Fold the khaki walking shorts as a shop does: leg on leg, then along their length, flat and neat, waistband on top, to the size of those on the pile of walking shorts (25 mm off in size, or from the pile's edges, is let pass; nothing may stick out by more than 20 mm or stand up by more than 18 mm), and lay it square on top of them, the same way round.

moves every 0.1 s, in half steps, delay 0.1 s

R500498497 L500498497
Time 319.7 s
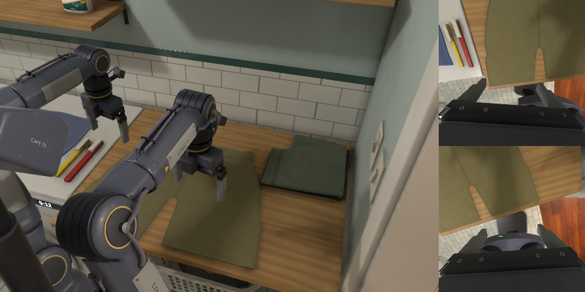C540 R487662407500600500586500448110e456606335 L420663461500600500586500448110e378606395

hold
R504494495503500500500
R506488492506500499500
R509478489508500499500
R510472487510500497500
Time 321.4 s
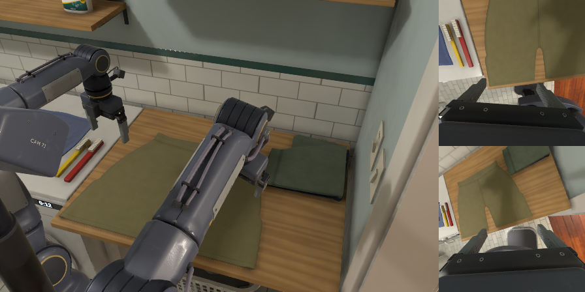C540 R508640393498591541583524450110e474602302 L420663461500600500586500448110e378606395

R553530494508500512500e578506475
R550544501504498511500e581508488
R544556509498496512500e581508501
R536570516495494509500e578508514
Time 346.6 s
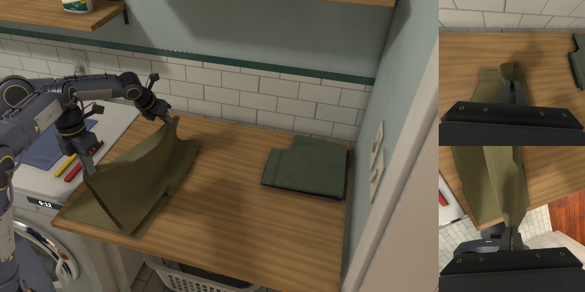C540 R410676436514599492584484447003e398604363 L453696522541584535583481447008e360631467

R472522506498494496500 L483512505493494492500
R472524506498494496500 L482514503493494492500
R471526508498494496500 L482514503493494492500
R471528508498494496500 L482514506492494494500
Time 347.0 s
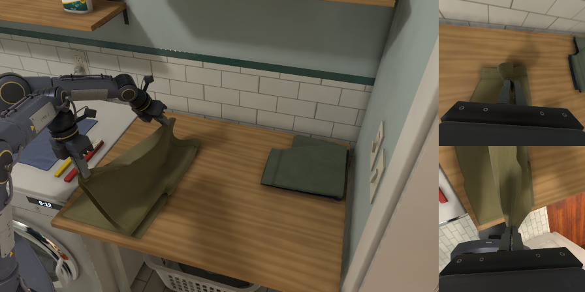C540 R405681437516598490585481451003e396604366 L450698523544584533584475452008e357630469

R471530508498492496500 L481518505491494493500
R471532508498492496500 L481518505492494491500
R471534508498492496500 L482520503492494491500
R472536506498492496500 L483520505492494491500
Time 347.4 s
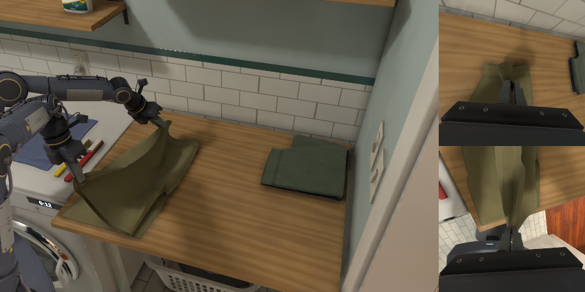C540 R399687440520597490587478456003e393605371 L446703525547583530584467457008e353630471

R475536506498492496500 L483522505492494491500
R476538504498494496500 L485522503493494489500
R476538504498494496500 L486522502493494489500
R476540504498492496500 L485522503492494491500
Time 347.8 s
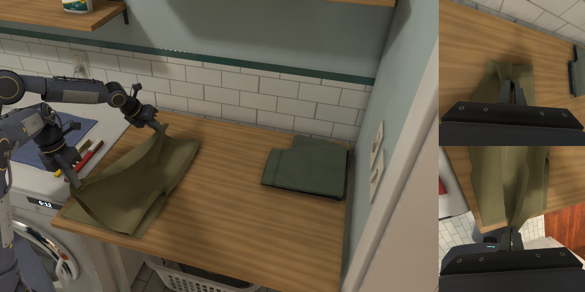C540 R394694441523597489588475460003e390606376 L443707526551582527584460462008e350630474

R481538505498492496500 L486522504492494491500
R483538505498494496500 L488522503495494491500
R485536503498494496500 L492522501495496491500
R486534502499494494500 L492520501495496491500
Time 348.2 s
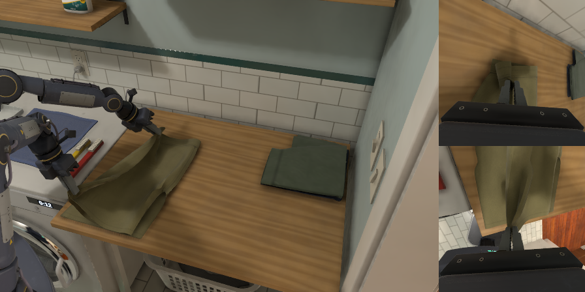C540 R390704443527596489589471465003e387609381 L441712527556579526582452469008e346632477

R487532500499494494500 L492520501493496492500
R489530501500494497500 L493518499495496493500
R492528501500494497500 L494516501495496493500
R493526499500494497500 L497516500498496493500
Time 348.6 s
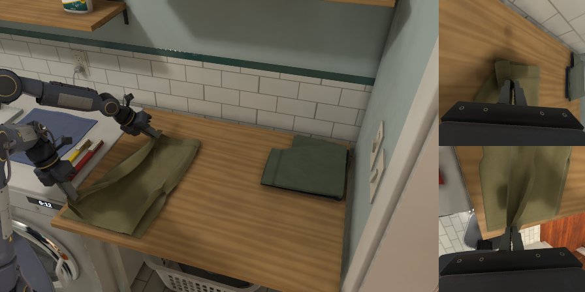C540 R387710443530595490590468469003e383611385 L439717528559577524580447473008e344634480

R494524498500496497500 L496514499497496495500
R496520499498496499500 L497512498497498495500
R498512499
hold
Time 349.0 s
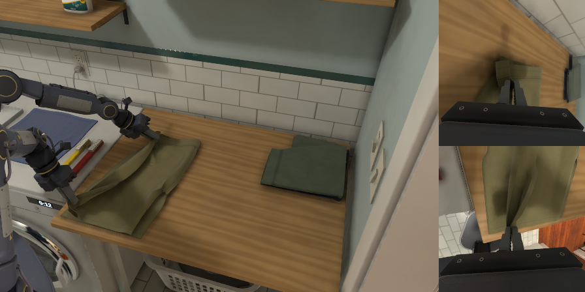C540 R386715444532594490590466473003e382613388 L438720528562575523578443476008e342635482

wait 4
L501498498
L502498497
hold
hold
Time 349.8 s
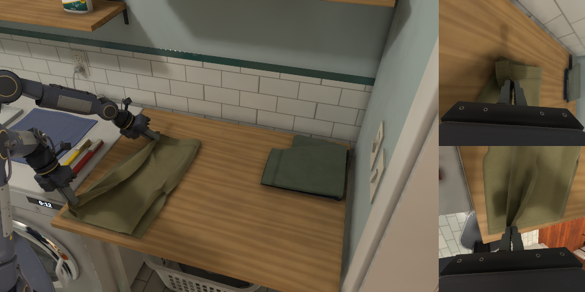C540 R386716444532594490590466473003e382613389 L438720528562575523578443476008e342636483

hold
hold
R509490495 L507492495503498502500
R522478489502500501500 L513488493503498505500
R531470486 L520484491503498505500
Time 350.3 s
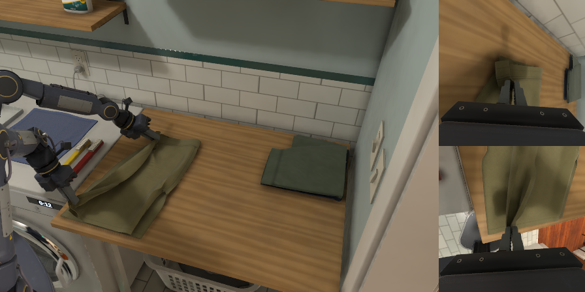C540 R388714444532594490590466473003e382613388 L439719528561575524579444476008e343635482

R534468486500500503500 L519484492505498507500
R538466487500500503500 L522480492505498507500
R542462485502500504500 L523478490507498508500
R545460482502500504500 L526478487505498509500
